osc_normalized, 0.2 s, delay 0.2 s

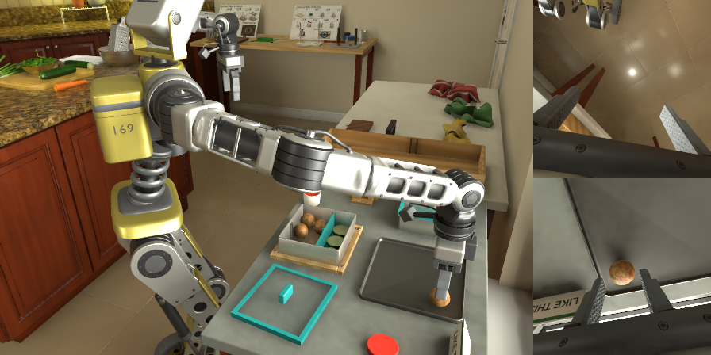R 472 -531 55, 0 0 -100, 67 74 0, 47. L 274 296 250, 0 0 -100, 0 100 0, 110. Base. Camera -46 -1061 637, 27 85 -45, 95 -32 -4

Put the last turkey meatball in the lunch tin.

[0.000, -0.001, -0.040, 0.000, 0.000, 0.000, 0.14, 0.000, 0.000, 0.000, 0.000, 0.000, 0.000, -1.00, 0.000, 0.000, 0.000]
